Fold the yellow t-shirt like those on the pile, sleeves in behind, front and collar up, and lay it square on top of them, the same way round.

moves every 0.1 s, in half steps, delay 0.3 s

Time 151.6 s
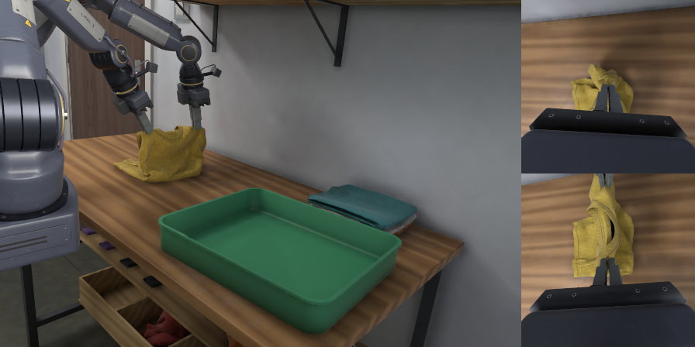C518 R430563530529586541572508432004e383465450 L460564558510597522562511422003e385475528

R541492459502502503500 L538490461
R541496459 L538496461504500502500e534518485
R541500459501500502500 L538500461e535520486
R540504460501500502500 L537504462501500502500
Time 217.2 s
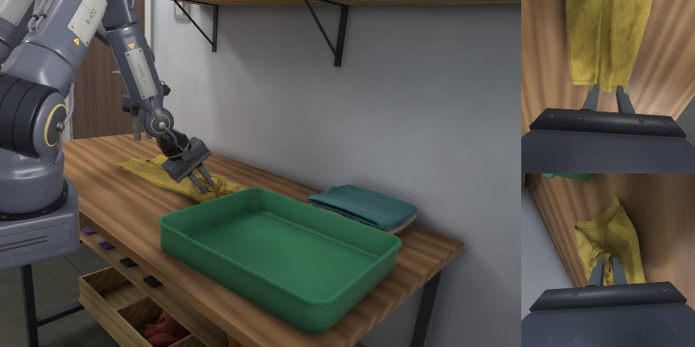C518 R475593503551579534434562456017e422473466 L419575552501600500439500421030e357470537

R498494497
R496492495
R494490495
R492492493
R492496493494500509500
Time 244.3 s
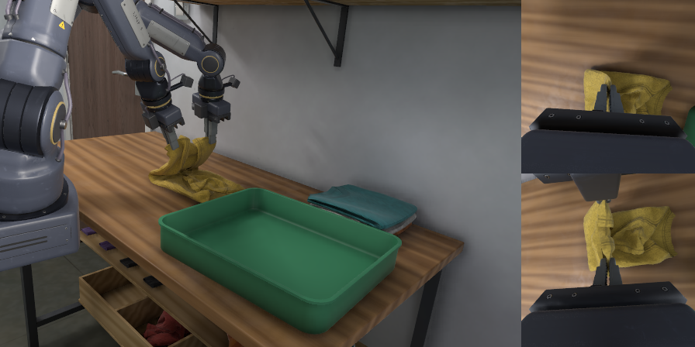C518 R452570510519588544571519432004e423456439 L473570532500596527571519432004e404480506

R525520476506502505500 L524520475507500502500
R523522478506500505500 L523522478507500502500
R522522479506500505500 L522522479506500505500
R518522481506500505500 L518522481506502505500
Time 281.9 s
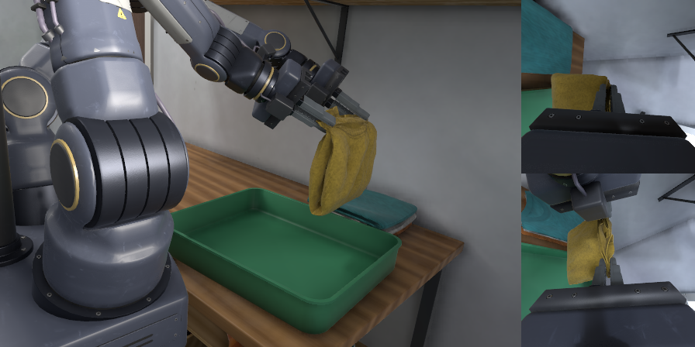C518 R535532432588546514547423456007e442457379 L556532454583549475539415464008e435476479

R527498510500500497500 L528498511499498496500
R530498510500500497500 L530498510
R532498513 L534498512498498497500
R535498513499498498500 L537498512499498496500
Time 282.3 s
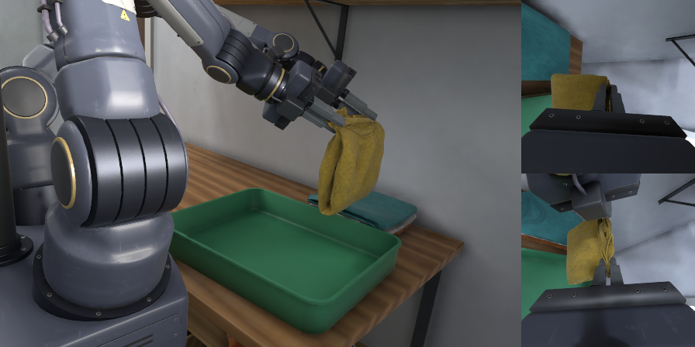C518 R541532434588545514546423457007e444458384 L562533456584548475538415464008e439479479

R535500513 L536498515499498496500
R538498514500498497500 L536498515499498496500
R538500514 L539498515499498496500
R538500514500500497500 L539500515499498496500
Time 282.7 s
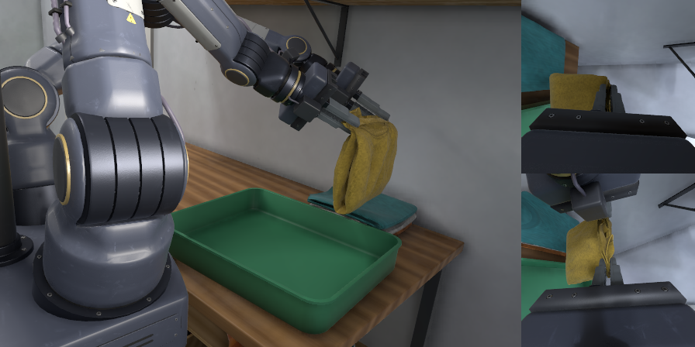C518 R549533438589544515546422457007e447460390 L570533459585546475537414466008e444484480

R539500515 L539498515499496496500
R538500517499498496500 L538498517499496496500
R535500516 L536498515499496496500
R532500516499498498500 L535500516499496496500
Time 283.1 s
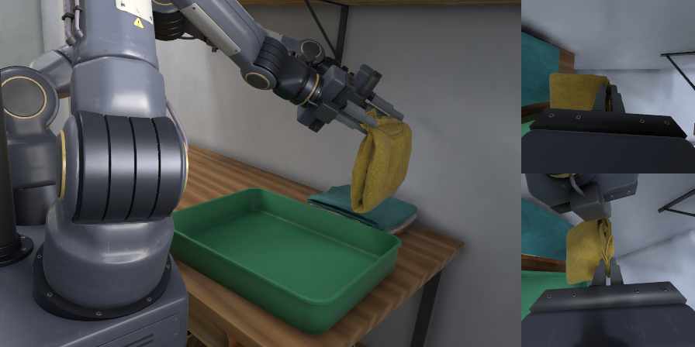C518 R558533441589542515545421457007e452463397 L578533463586544476535413467008e451490479

R534500515499498498500 L535502513499494496500
R531500514 L532502513
R528500514500500497500 L531500511501496494500
R525500514500500497500 L530500513501494494500
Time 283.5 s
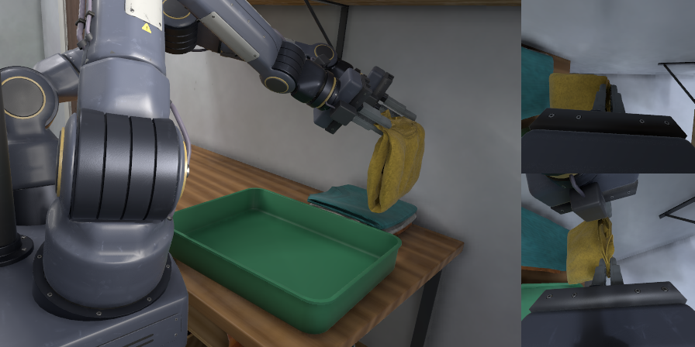C518 R566534445590541516544420459007e456466403 L586533467588542476534411468008e457496478

R522500513 L526502511
R518500511499498498500 L523502508502494496500
R516500508 L521502504
R512498509 L516502505502494496500
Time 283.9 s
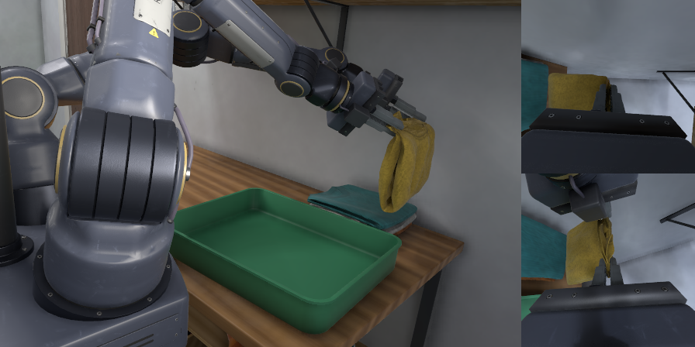C518 R572534448590540517543420459007e460469407 L592534470588541477533411469007e462502475

R504498505 L510502503
hold
hold
hold
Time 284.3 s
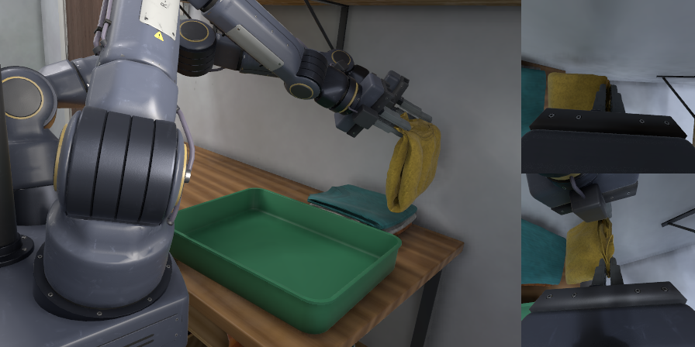C518 R575535450590539518543419460007e462470409 L595534472589540477533411470007e465505473

hold
hold
hold
hold
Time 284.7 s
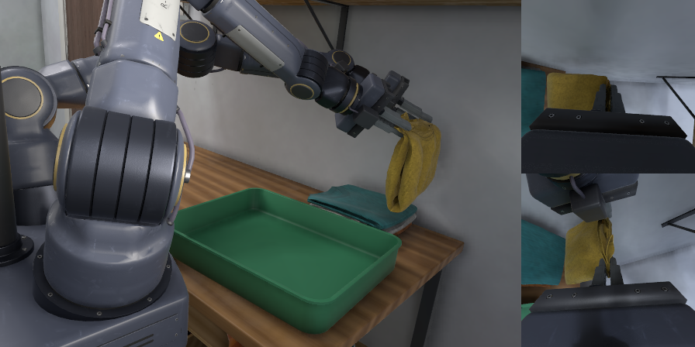C518 R575535450590539518543419460007e462470409 L595534472589540477533411469007e465505473

hold
hold
hold
R496502501500500497500 L502506496
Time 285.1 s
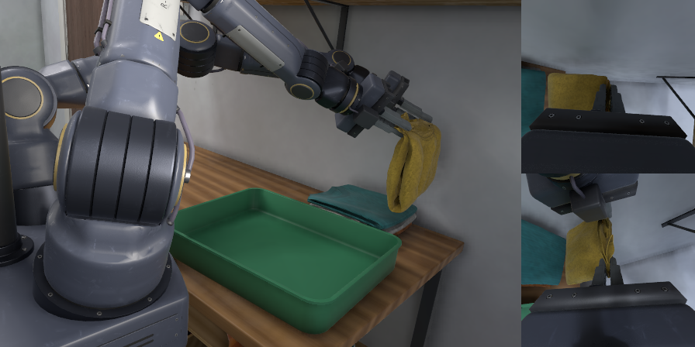C518 R575535450590539518543419460007e462470409 L595534472589540477533411469007e465505473

R496508501502498496500 L502512496
R492512503502496496500e479532528 L502518499500494497500
R491514502502496496500 L500520500500494497500
R491516502501498494500 L500520500
R491516502501496494500e502510509 L500518500
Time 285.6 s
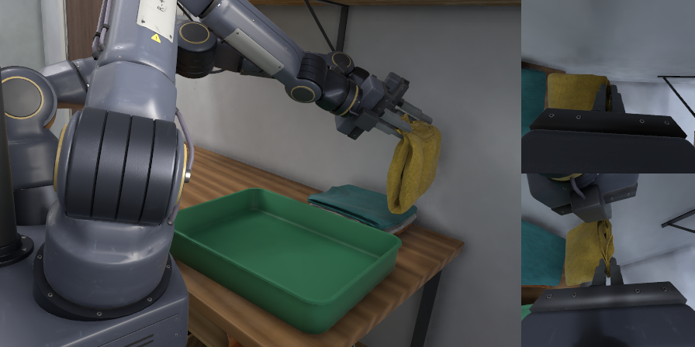C518 R576536450591537519542418460007e458475414 L595536472589539478532410469007e465506474

R491518504e506504505 L497520500
R489516506502498499500e505506506 L496518501
R486514508503500500500 L492516506500498500500
R483516510501502502500 L490516510501498502500
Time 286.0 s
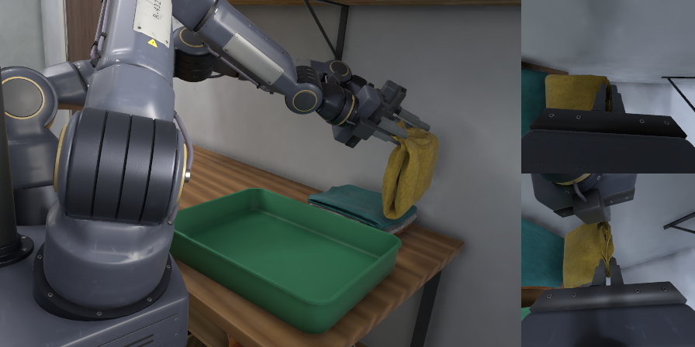C518 R575540451591535522541417461007e458477416 L595540472590539478531410469007e465508476

R481514514501504504500e472532523 L487516512501500502500
R480514517501504504500e484522515 L484516515501500502500
R482516516501504504500e498508507 L480516520502502503500
R481518514501504504500 L479516518501504504500
